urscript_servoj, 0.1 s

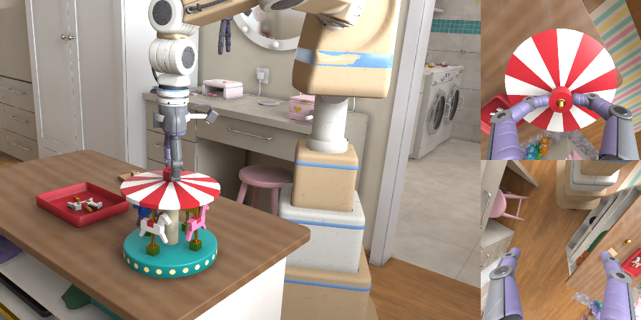R joints 127 23 -103 105 -83 32 80, 364 -186 1093, 0 0 -100, 0 100 0, 126, tips 0 -74 146, 0 74 147. L joints 108 71 -127 92 -69 5 45, 333 525 880, 0 0 -100, -42 91 0, 28, tips 0 23 130, 0 -22 131. Torso joints 523. Base. Camera 96 1317 1177, 12 -95 -30, -99 -14 5
servoj([2.2111, 0.4043, -1.7988, 1.8344, -1.4497, 0.5570, 1.3986]) # right
rq_move(0) # right
set_thumb([0.000, -0.074, 0.146]) # right
set_index([0.000, 0.074, 0.147]) # right
servoj([1.8857, 1.2401, -2.2109, 1.5998, -1.2051, 0.0823, 0.7799]) # left
rq_move(198) # left
set_thumb([0.000, 0.023, 0.130]) # left
set_index([0.000, -0.022, 0.131]) # left
set_torso([0.523])
set_base([0.000, 0.000, 0.0000])

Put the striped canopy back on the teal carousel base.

servoj([1.8923, 1.2424, -2.2089, 1.6054, -1.2129, 0.0820, 0.7830]) # left
rq_move(186) # left
set_thumb([0.000, 0.027, 0.130]) # left
set_index([0.000, -0.026, 0.131]) # left
set_base([0.000, 0.000, -0.0002])
